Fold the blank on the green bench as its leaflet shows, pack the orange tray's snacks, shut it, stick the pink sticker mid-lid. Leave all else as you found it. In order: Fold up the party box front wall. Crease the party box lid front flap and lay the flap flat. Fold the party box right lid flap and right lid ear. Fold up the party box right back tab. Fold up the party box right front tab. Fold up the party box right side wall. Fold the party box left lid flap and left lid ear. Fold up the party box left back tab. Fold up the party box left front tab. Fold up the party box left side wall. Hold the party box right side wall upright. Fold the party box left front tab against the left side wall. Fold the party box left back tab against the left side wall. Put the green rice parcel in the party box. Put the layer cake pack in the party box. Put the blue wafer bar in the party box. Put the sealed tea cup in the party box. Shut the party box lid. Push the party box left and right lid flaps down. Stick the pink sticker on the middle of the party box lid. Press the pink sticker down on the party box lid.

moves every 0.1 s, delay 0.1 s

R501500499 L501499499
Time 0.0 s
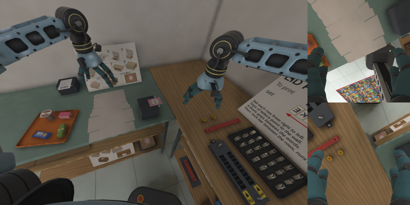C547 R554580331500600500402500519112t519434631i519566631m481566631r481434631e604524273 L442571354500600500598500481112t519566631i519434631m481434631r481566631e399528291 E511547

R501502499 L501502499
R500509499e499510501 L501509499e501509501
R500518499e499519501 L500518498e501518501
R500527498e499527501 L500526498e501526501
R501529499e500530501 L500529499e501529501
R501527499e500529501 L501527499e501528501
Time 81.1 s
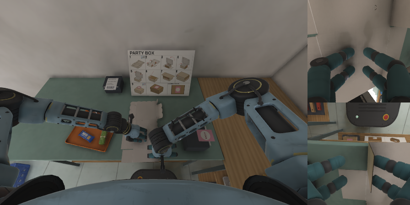C554 R515646281510599500401510497036t519474610i519526611m481527611r481474611e576561304 L488649302548588500588452499013t519515631i519485631m481486631r481515631e401556290 E500554

Lm500487503
hold
R500497500e499494502 L501503499
R498484500 L506493499e498506497
R497471502500500501500 L510484503i500494502e499501499
R503471512500500506500 L509484518e503498503
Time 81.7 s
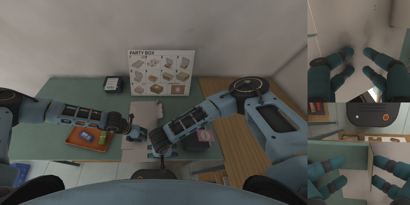C554 R515645281510599500401510497036t519474610i519526611m481527611r481474611e575560304 L489648302548588500588452500015t519515631i519483631m481484631r481515631e401556290 E500554

R511480523500500512500 L505488537501498500500i500503500m500499501
R518489532499500517500 L502495551i500505499m500508498
R521494537499500520500 L500499554500497500500m500511498
R521495539500500521500 L500504540m500509498
R519499537500501519500 L499509522i500502499m500505498
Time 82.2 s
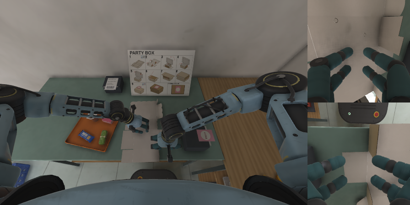C554 R518637290494600499400494497036t519474610i519526611m481527611r481474611e592553300 L491644316547588501588453501015t519515631i519483632m481480633r481515631e404555292 E500554

R513517526501501510500 L500513507m500503499
R507535514501501500500 L499515501
R502534505501500495500 L499512500
R500521501
hold
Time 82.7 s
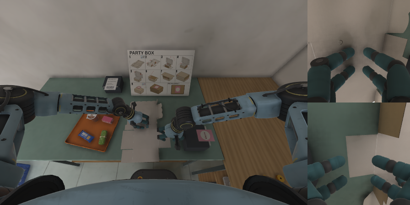C554 R523644300482598499402482498036t519474610i519526611m481527611r481474611e601556294 L490649321548588501588452502012t519515631i519487630m481487631r481515631e406558293 E500554

Lm500497501
Li500496502m500495502
Li500495502
R500508500500500498500 Lm500494502
R499521500500500495500e484508508 L501502499i500494502m500493502
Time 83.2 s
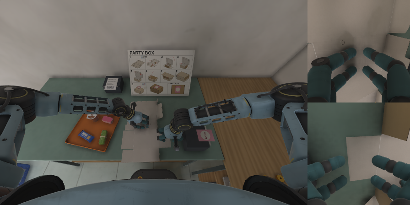C554 R523646300484599499401484498036t519474610i519526611m481527611r481474611e600557295 L490649322548588501588452502010t519515631i519488630m481489630r481515631e406558294 E500554

R499528500500499494500 Li500494503
R499525500 Li500493503m500492503
R498516500 Li500493503
R496508500501500499500 Li500492503m500491503
R492503499
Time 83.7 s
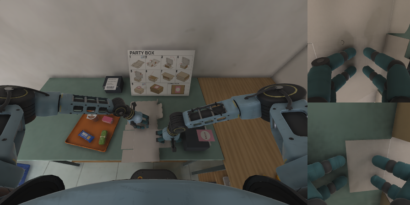C554 R523654301489599499401489497036t519474610i519526611m481527611r481474610e594561297 L490649322548588502588452502011t519515631i519488630m481488630r481515631e406558294 E500554

R490502499 Li500492503m500491503
R490497499t500499501 Li500492503m500491503
R492488499 Li500491503m500490503
R492479500t500499501r500499501
R489472500
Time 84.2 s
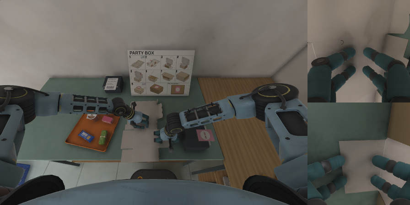C554 R520654300490600500401490497037t519473611i519526611m481527611r481473611e591561299 L490649322548588502588452502012t519515631i519487631m481487631r481515631e406558294 E500554

R485471500 Li500491503m500490503
R480473500t500501499r500501499
R475477499r500502498
R472482499t500502498e478493510
R468487499 Li500491502
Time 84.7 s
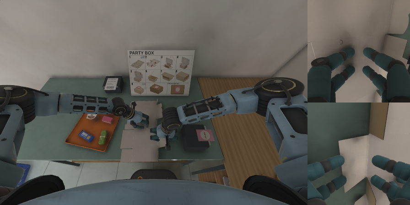C554 R515643300490600500401490497038t519473612i519526611m481527611r481472612e589557301 L490648322547588502588453502013t519515631i519486631m481485631r481515631e406558294 E500554

R467493499r500501499
R466499499
R467505499
R471511499500500500500t500498502r500498502
R476515498500500498500
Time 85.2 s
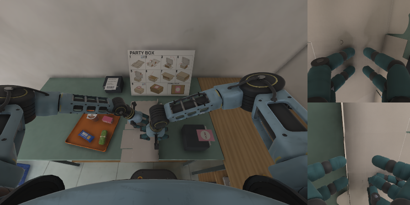C554 R502640300491600500400491497035t519475610i519526611m481527611r481475609e578557304 L490648322548588502588452502012t519515631i519486631m481486631r481515631e406558294 E500554

R483519498500500495500 Lm500490503
R490523498500500493500
R496524499501500490500
R499522499501500487500 Li500490503
R500517500501500488500
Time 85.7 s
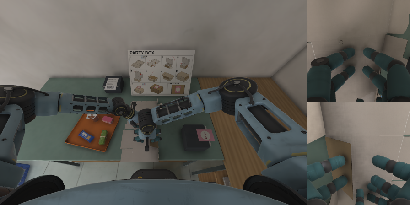C554 R496648300498600499400498497036t519474611i519526611m481527611r481474610e566562305 L490648322548588501588452502012t519515631i519486631m481486631r481515631e406558294 E500554

R500509500501500492500
R500504500 Lm500489503
hold
hold
Li500489502
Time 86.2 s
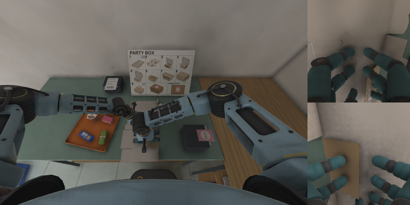C554 R496652300509600500400509497036t519474611i519526611m481527611r481474610e559565304 L490648322548588502588452502012t519515631i519486631m481486631r481515631e406558294 E500554

R502500499500500499500
R509501500500500494500
R517502500500500490500e493497500
R524502500500500490500e501495501 Li500490503
R529498501e513491503
R530488501
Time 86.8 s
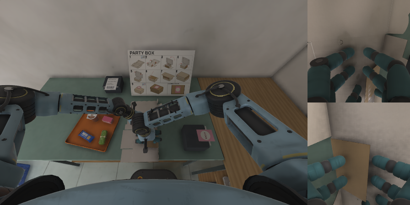C554 R500653300517598500402517497036t519474611i519526611m481527611r481474610e558564304 L491649322548588501588452502013t519515631i519485631m481486631r481515631e407558294 E500554

R530478501
R531474500
R535477500
R540487500
R541496501
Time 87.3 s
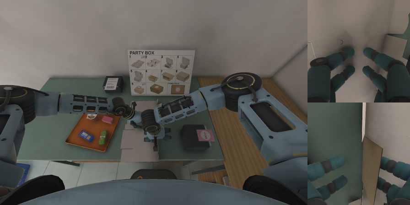C554 R512645300519598501402519497036t519474611i519526611m481527611r481474610e570557305 L490648322548588502588452502013t519515631i519485631m481486631r481515631e406558294 E500554

R531501501
hold
Lm500489504
hold
hold
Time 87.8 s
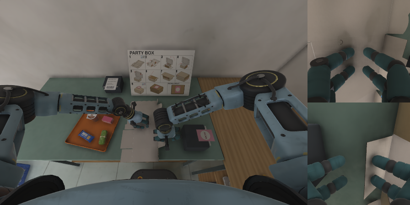C554 R523645301519598500402519497036t519474611i519526611m481527611r481474610e580555304 L490648322548588502588452502013t519515631i519485631m481486631r481515631e406558294 E500554

R495493499500500506500 L505493498i500490503
R490486499500500511500e514492497 L507482499500500501500
R486480499500500516500e520489495 L494473502500500506500i500492503
R485478501500500517500 L475468505500500511500i500502500m500500499
R487477512500500518500 L459467507500500515500i500508498m500507497
